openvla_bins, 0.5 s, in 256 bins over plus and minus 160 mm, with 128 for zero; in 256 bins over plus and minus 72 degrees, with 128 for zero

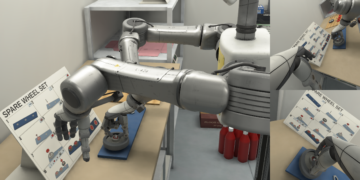R -72 174 1212, -3 93 37, -98 -11 18, 8, tips 17 34 122, 19 68 124, 7 47 73, -11 45 65. L -150 144 860, 3 91 41, 55 33 -77, 104, tips 9 10 133, 25 -112 135, 6 -113 135, -11 -113 131. Base. Camera 708, -4 -91 -41

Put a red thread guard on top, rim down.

133 86 153 128 129 128 87 125 114 131 127 142 132 128 128 132 128 128 131 128 128 128 128 128 128 255 128 128 128 128 128 128 128 128 128 128 128 128 128 128 128
